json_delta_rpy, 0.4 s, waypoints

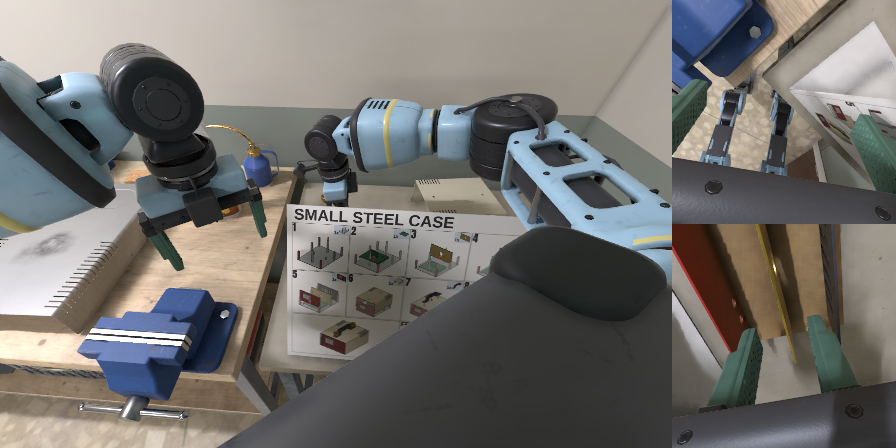R 540 -315 102, -11 -16 -98, 83 -56 0, 36. L 431 -31 267, 0 0 -100, 0 -100 0, 110. Base. Camera 122 -42 564, 61 -36 -70, -51 -86 0

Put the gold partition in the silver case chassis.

{"right": {"position": {"x": -0.4, "y": 0.3, "z": -27.3}, "rotation": {"roll": 0.1, "pitch": -0.2, "yaw": 0.0}}, "left": {"position": {"x": -0.2, "y": -0.1, "z": 0.6}}, "base": {"forward": -0.1, "left": 0.0, "turn_left": 0.0}}
